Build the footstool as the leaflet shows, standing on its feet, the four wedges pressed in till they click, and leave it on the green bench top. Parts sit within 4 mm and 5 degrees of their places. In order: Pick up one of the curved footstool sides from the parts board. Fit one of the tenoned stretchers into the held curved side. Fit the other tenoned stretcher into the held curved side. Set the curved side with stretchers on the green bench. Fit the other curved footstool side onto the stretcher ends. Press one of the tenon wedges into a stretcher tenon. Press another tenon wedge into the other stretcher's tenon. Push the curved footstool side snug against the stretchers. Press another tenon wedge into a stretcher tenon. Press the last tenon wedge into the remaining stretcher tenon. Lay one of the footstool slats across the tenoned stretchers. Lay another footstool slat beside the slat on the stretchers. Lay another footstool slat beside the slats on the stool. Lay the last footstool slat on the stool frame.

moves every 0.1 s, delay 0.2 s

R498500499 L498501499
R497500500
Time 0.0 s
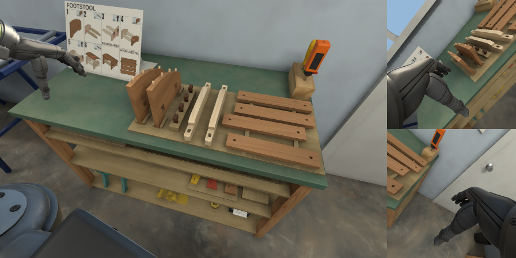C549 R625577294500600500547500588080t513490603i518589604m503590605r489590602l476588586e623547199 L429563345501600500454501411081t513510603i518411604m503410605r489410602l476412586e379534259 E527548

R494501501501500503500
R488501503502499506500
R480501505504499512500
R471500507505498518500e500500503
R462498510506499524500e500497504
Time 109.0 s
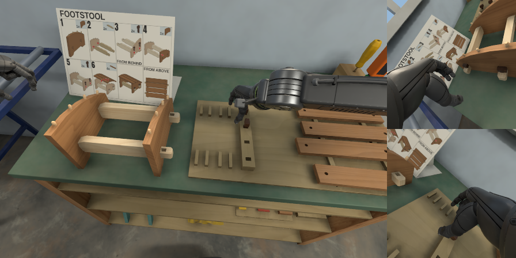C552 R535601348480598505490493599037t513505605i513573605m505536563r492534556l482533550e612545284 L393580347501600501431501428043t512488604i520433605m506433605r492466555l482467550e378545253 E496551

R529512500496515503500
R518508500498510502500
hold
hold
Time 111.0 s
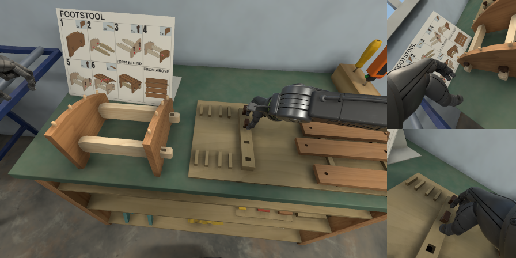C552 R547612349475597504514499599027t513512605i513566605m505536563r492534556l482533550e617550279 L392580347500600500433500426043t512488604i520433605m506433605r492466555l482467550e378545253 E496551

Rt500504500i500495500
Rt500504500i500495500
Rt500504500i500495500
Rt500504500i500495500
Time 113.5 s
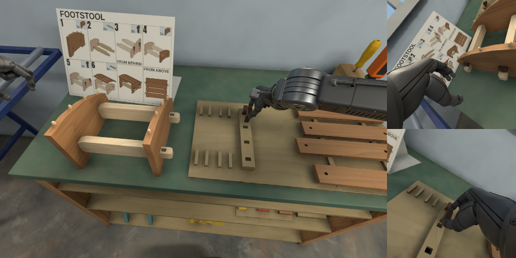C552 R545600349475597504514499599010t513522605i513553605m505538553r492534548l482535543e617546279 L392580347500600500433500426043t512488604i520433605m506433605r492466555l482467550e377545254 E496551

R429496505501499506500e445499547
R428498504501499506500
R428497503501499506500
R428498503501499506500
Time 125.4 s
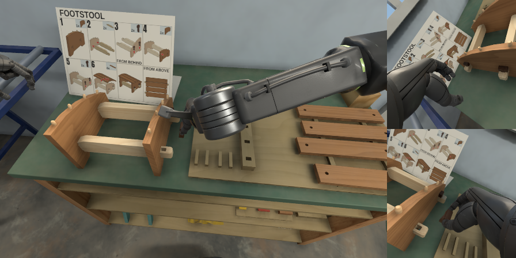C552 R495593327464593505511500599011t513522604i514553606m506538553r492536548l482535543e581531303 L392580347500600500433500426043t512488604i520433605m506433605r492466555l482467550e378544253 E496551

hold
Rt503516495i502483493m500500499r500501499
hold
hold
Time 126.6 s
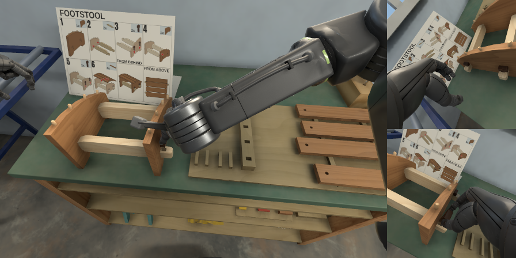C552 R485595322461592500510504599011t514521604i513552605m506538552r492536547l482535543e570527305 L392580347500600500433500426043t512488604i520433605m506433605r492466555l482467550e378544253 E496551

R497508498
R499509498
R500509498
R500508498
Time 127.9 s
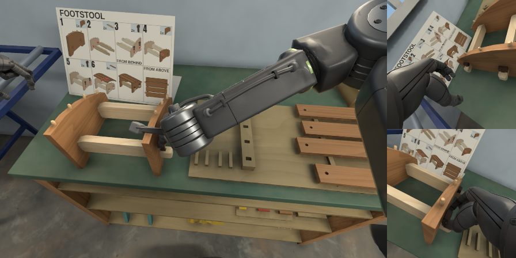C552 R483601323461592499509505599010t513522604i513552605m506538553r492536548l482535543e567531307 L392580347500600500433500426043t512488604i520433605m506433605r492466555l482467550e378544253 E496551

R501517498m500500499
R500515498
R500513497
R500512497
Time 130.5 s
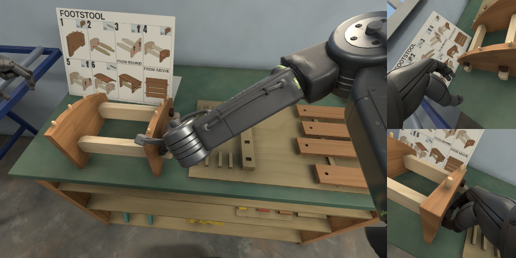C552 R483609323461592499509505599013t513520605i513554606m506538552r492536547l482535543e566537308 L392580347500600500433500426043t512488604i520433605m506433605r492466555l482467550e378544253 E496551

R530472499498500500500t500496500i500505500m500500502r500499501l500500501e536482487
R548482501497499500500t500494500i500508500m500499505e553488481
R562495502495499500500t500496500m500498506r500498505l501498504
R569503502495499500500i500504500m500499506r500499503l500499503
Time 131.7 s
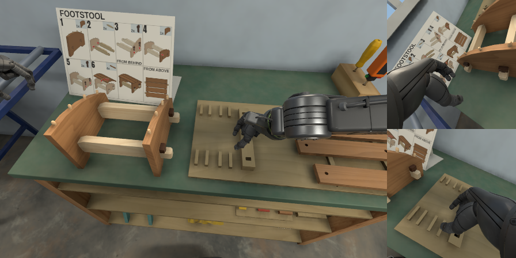C552 R535602323459591489507515599022t513515605i513563605m506536562r492534556l482533550e617537276 L392580347500600500433500426043t512488604i520433605m506433605r492466555l482467550e378544253 E496551

R572509492500500500500
R572508491501499500500
R572508489
R572507487502499500500
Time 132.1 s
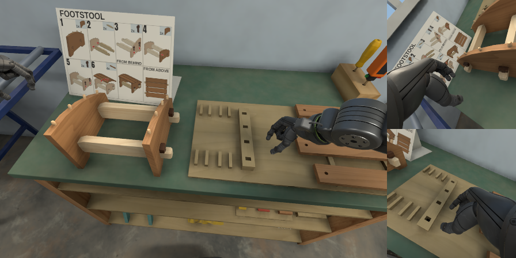C552 R559605322459590488507516598022t512515605i513563605m506536562r492534556l482533550e630549251 L392580347500600500433500426043t512488604i520433605m506433605r492466555l482467550e378544254 E496551

R571506486503499500500
R571506485504499499500
R571505484505499499500
R571505483505499499500
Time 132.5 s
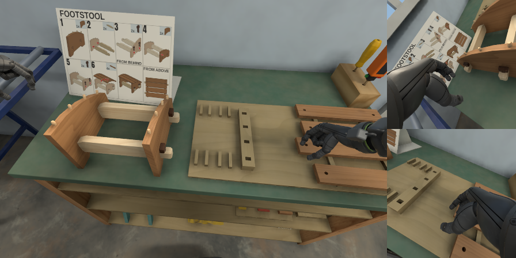C552 R582607318458590490506514599022t512515605i513563605m506536563r492534556l482533550e631558229 L392580347500600500433500426043t512488604i520433605m506433605r492466555l482467550e377544254 E496551

R570504482505499499500e496508485
R570503482505499499500e496510490
R569502481505498499500
R569502481505498499500
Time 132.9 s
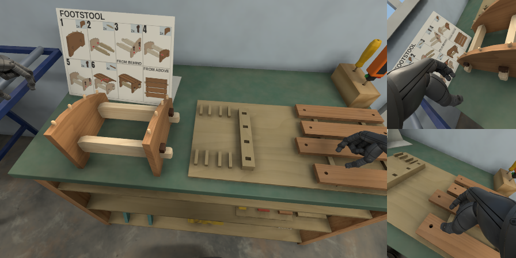C552 R606609313459591495505508600022t512515605i513563605m506536563r492534556l482533550e629562214 L392580348500600500433500426043t512488604i520433605m506433605r492466555l482467550e378544254 E496551

R569503482505499499500
R567503484504499500500e505503518
R558503487503499500500e507501523
R546502490e508499526
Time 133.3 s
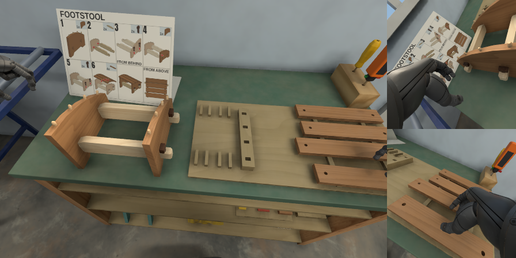C552 R629610307459591500503502600022t512515605i513563605m506536563r492534556l482533550e626567209 L392580348500600500433500426043t512488604i520433605m506433605r492466555l482467550e377544254 E496551

R528501494
hold
hold
hold
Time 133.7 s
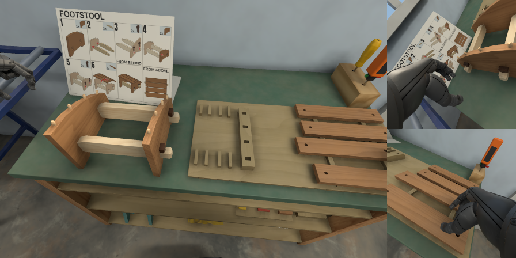C552 R643610304459591501503500600022t512515605i513563605m506536563r492534556l482533550e626568212 L392580348500600500433500426043t512488604i520433605m506433605r492466555l482467550e377544254 E496551

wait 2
Rt500498500i500504500m499500503
Rt500490501i502513501m499504518
Rt500481500i504520500m499523536
Rt500479499i505519499m499544537
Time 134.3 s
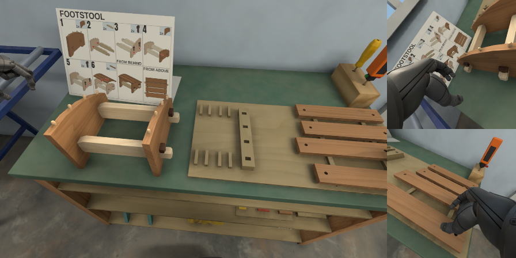C552 R644610304459591501503500600023t512514605i513564605m505536563r492534556l482533550e627568212 L392580348500600500433500426043t512488604i520433605m506433605r492466555l482467550e377544254 E496551

Rt500485498i505513498m499547522
Rm502531505
Rm502514499
Rm501505500
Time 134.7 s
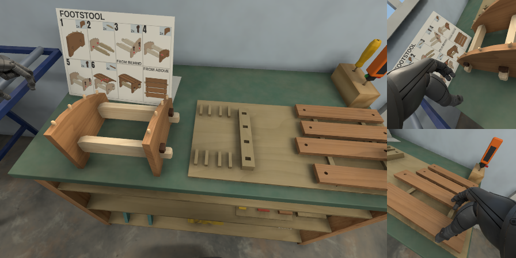C552 R644610304459591501503500600076t512492604i518587605m504576606r492534556l482533550e627568212 L392580348500600500433500426043t512488604i520433605m506433605r492466555l482467550e377544254 E496551

R499497498
R499481498
R499465499
R498467499
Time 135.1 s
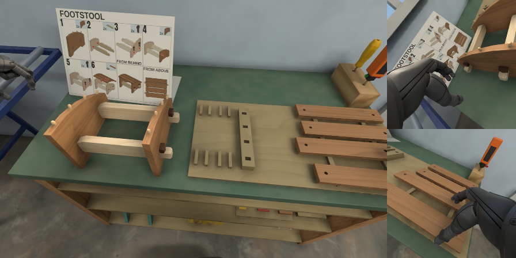C552 R644610304459591501503500600080t512490603i519589604m505590605r492534556l482533550e627568212 L392580348500600500433500426043t512488604i520433605m506433605r492466555l482467550e377544254 E496551

R498480499
hold
hold
hold
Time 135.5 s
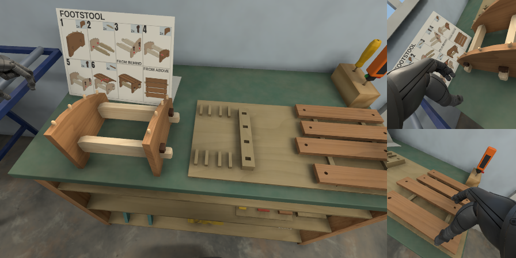C552 R644601304460592501503500600080t512490603i519589604m505590606r492534556l482533550e627566212 L392580348500600500433500426043t512488604i520433605m506433605r492466555l482467550e378544254 E496551

hold
hold
R498499499
hold
R498499499
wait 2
B502504498
B508514493
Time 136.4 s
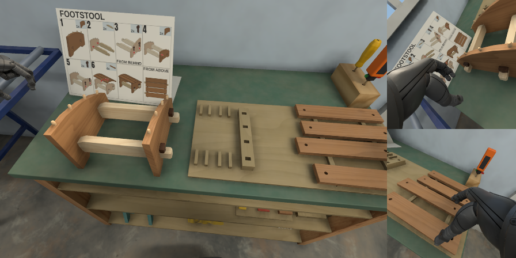C552 R644600305459591501503500600080t512490603i519589604m505590606r492534556l482533550e627566212 L392580348500600500433500426043t512488604i520433605m506433605r492466555l482467550e377544254 E496551

B515527485
B521538479
B525544476
B524544477
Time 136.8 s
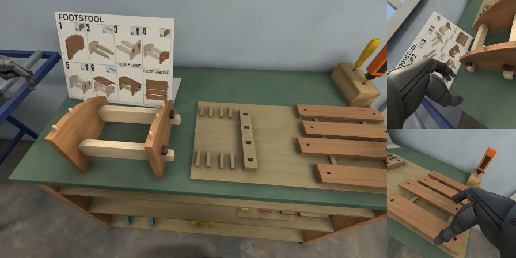C552 R643600305459591501503500600080t512490603i519589604m505590606r492534556l482533550e625566213 L391579348500600500433500426043t512488604i520433605m506433605r492466555l482467550e375544255 E496551

B520537480
B514525487
B507511494
hold
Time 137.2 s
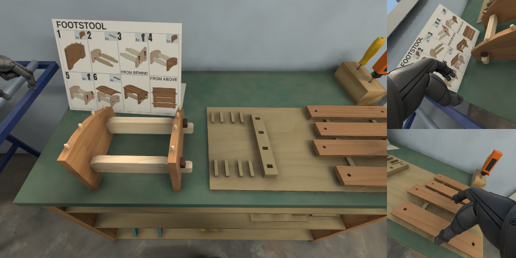C552 R643600306460591501503500600080t512490603i519589604m505590606r492534556l482533550e626565214 L391580349500600500433500426043t512488604i520433605m506433605r492466555l482467550e377544257 E496551

hold
hold
L496503500
hold
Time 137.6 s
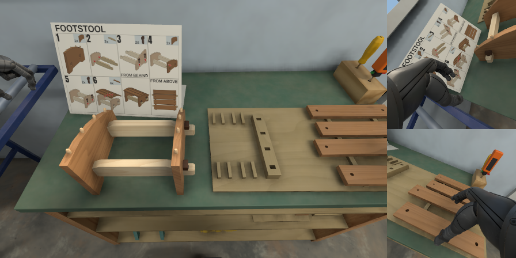C551 R641600307459591501503500600080t512490603i519589604m505590606r492534556l482533550e624565215 L390579350500600500433500426043t512488604i520433605m506433605r492466555l482467550e375544258 E496551

hold
R498500498
hold
hold
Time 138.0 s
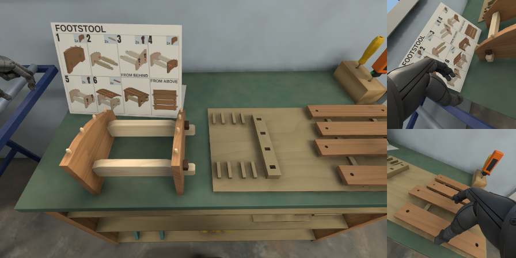C551 R641600307460591501503500600080t512490603i519589604m505590606r492534556l482533550e625565215 L389580350500600500433500426043t512488604i520433605m506433605r492466555l482467550e376544259 E496551

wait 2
E494502
E479506
E464510
E462511
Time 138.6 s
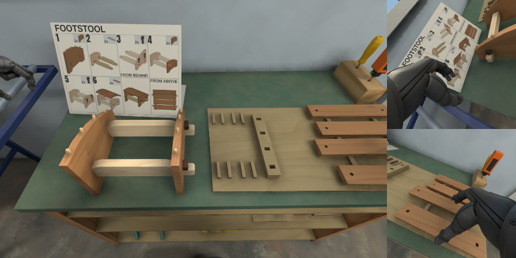C551 R641600308459591501502500600080t512490603i519589604m505590606r492534556l482533550e625565216 L389580349500600500433500425043t512488604i520433605m506433605r492466555l482467550e375544258 E496551

hold
hold
hold
hold
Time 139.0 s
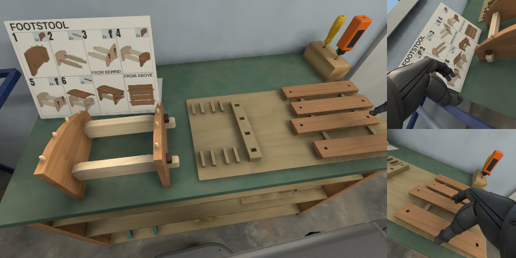C554 R629599327460591495488500599080t512490603i519589604m505590606r492534556l482533550e626564234 L373579333500600500444500417043t512488604i520433605m506433605r492466555l482467550e373544241 E488553

hold
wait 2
R498512498t500503501i500496501m500496500
R496524498t500504501i500495501m500495500
R495536497i500495501
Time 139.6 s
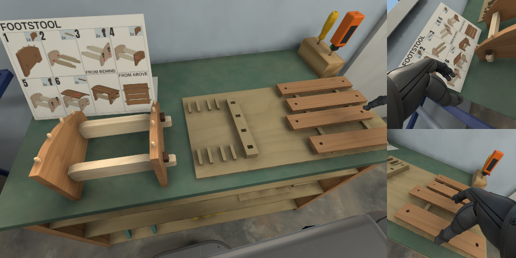C554 R627599329460591495487500599080t512490603i519589604m505590606r492534556l482533550e626564235 L372579331500600500446500416043t512488604i520433605m506433605r492466555l482467550e373544239 E487553

R495541497t500506500i501499499m500496499
R496540497t500505500i501502499m500496500
R497537497i501503498m500496500
R498529497i500503498
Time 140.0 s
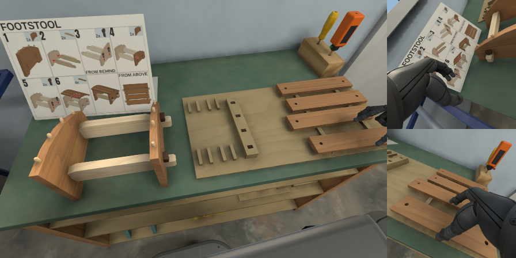C554 R626611329460591494486500599072t512497605i520579607m505583605r492534556l482533550e625565235 L372579331500600500446500416043t512488604i520433605m506433605r492466555l482467550e373544239 E487553

R498521497i500503498
R498512498t500504500i500506498m500498500
R498505498t501517501i500501500m500492500r500500498l500500499
Rt500499500i500503498m501500500r499500500l501500500
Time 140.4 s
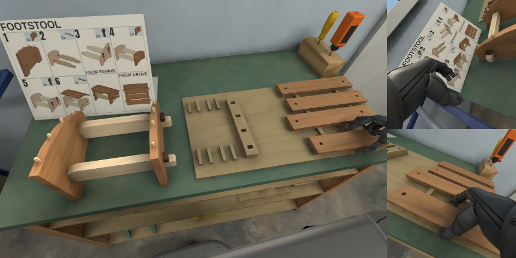C554 R626620328460591494487500599068t512499604i520579607m505580605r492534556l482533550e625567236 L372579331500600500446500416043t512488604i520433605m506433605r492466555l482467550e373544239 E487553

Ri500502499m500502500l501500500
Ri500503498r500500501
Ri501503498m500501500
R498500498i501504498m500495500
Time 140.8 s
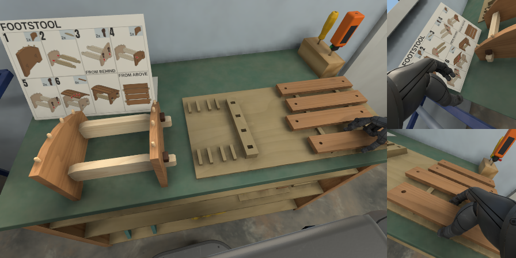C554 R626621329460591495487500599065t512501605i519579607m505579605r491534556l483533550e625567236 L372579331500600500446500416043t512488604i520433605m506433605r492466555l482467550e373544239 E487553

R498501498i501504498
Ri500508498m500495500
Rm500495500
Rt501508501i500503500m500497500r500500499l500500499
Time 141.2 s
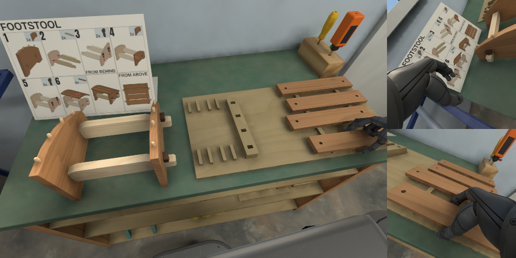C554 R626621329460591495487500599066t512499604i520580607m505575605r492534556l483533550e625567236 L372579331500600500446500416043t512488604i520433605m506433605r492466555l482467550e373544239 E487553

Rt501513501i500496501m500496499r500500497l500500498
Rt501516500i500493502m500494499
Rt500512499r500500497l501500498
Rt500511499i500495500m500492499l501500498
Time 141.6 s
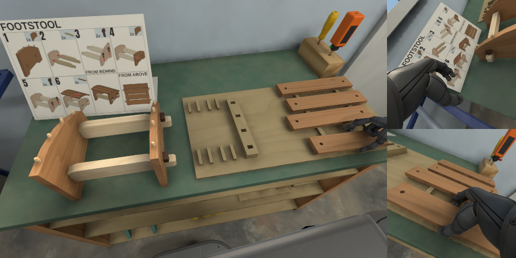C554 R626621329460591495487500599058t513506605i520582606m505572605r492534554l482533549e625567236 L372579331500600500446500416043t512488604i520433605m506433605r492466555l482467550e373544239 E487553

Ri500496500m500490499r500500498
Rt500512498i500496499m500488498r500500498l500500498
Rt500514498i500497500m500487498r500500498l500500498
Rt500516498i500495500m500485498r500500498
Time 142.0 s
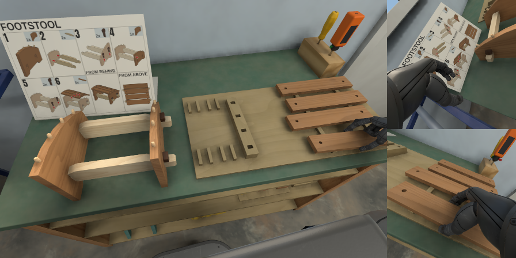C554 R626621329460591495487500599052t514509605i520575607m505573605r492534551l483533546e625567236 L372579331500600500446500416043t512488604i520433605m506433605r492466555l482467550e373544239 E487553

Rt499518498i500495500m500484498r500501498l500501498
hold
Rm500485497
hold
Rr499501499l500501499
hold
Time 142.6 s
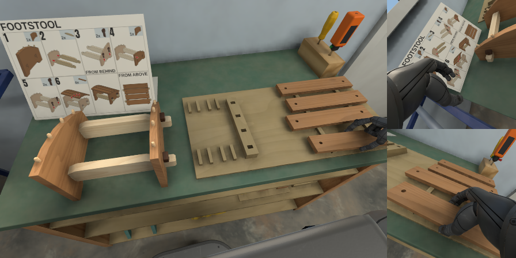C554 R626621329460591495487500599051t513508605i520573607m505571605r492534548l482534544e625567236 L372579331500600500446500416043t512488604i520433605m506433605r492466555l482467550e373544239 E487553

R498497498
R498491498e501501512
R494481499
R488468501498500500500
R475463503496500499500
R458465507493499499500
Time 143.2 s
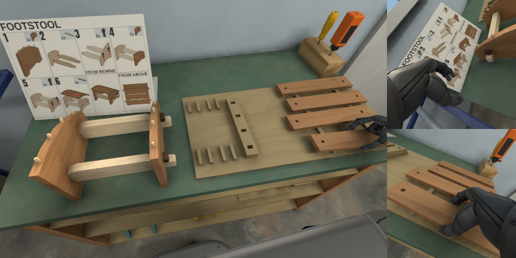C554 R626619329460591495487500599051t513508605i520573607m505571605r491535547l482535543e625567236 L372579331500600500446500416043t512488604i520433605m506433605r492466555l482467550e373544239 E487553

R443471511492499499500
R435476513491499499500e504485532
R431480513491500499500
R430481513491500499500
